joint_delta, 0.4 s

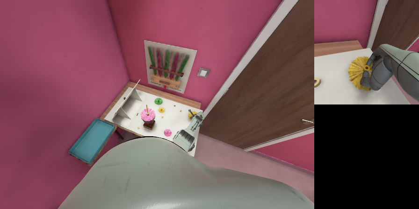R joints 54 31 31 4 -20 30, 519 -525 18, 38 8 -92, 19 -98 0, 10, tips 22 34 128, 24 73 129, 8 53 87, -13 49 77. Torso joints 828. Base. Head -14 55. Camera 100 -18 998, 56 -14 -82, -24 -97 0

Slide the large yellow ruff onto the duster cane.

R499469584490448512497t500501500i500499500m500500495r500501495 B500500500 E500500
